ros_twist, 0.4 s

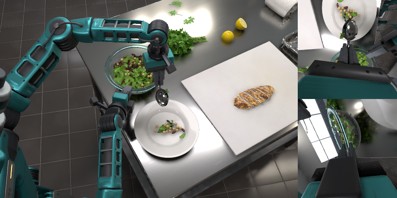R 437 358 99, 36 84 -41, -16 -38 -91, 11. L 547 337 166, 2 -16 -99, -100 -7 -1, 7. Camera 397 -225 966, 11 52 -85, 98 -18 2

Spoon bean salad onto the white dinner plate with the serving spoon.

right_twist: {linear: {x: 0.000, y: 0.000, z: 0.000}, angular: {x: 0.00, y: 0.00, z: 0.00}}
right_gripper: {position: 0.000}
left_twist: {linear: {x: -0.123, y: 0.188, z: -0.001}, angular: {x: -0.41, y: -0.09, z: 0.86}}
left_gripper: {position: 0.000}
